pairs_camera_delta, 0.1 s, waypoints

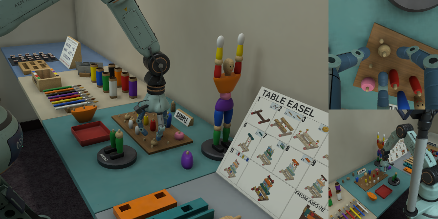R -32 80 1152, -3 92 39, -39 -37 84, 49, tips 0 -32 147, 28 17 147, -28 16 147. Base. Camera 593, 2 -92 -40

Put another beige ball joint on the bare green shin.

position x=+0 y=+9 z=+4 grip=-10 thumb thumb_x=+0 thumb_y=+5 thumb_z=+0 index index_x=-5 index_y=-3 index_z=+0 middle middle_x=+5 middle_y=-3 middle_z=+0 | base forward=+0 left=+1 turn_left=+0.0
